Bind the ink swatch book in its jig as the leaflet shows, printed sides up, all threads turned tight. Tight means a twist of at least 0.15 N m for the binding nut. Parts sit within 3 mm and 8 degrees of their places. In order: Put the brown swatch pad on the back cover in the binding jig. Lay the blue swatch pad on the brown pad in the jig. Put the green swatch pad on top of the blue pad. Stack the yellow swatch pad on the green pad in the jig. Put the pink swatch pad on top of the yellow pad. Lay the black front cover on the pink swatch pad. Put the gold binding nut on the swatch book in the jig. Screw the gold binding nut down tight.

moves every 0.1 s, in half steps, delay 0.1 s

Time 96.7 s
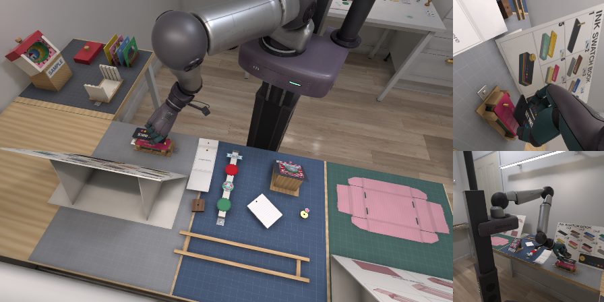C556 R443676383439579510481497402027t516518624i515574625m506545563r490544556l478541550e482564354

hold
hold
R504500501
hold
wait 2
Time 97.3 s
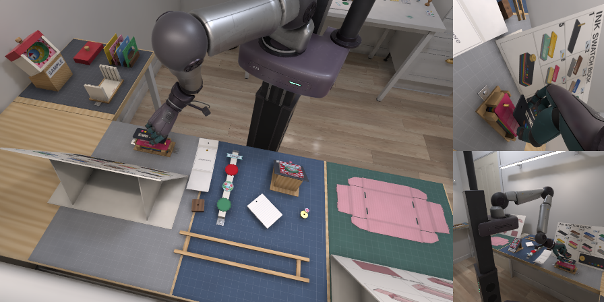C556 R443676383439579510481497402027t516518624i515574625m506545563r490544556l478541550e482564353

hold
R501508502
R503518501503498501500
R503524501
R502524499
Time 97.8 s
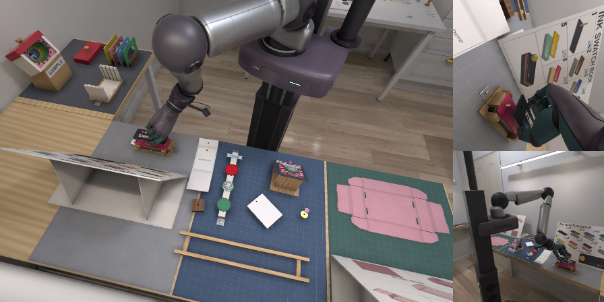C556 R443678383439578510481498402027t516518624i515574625m506545563r490544556l478542550e482566353

R502520499
R501516502
R501512502t499510499
R501510502
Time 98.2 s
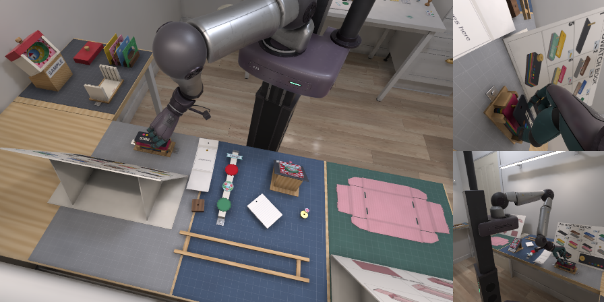C556 R443681383439578510482498402027t515518624i515574625m506545563r490544556l478542550e482569353

R501510502
R501508502
hold
hold
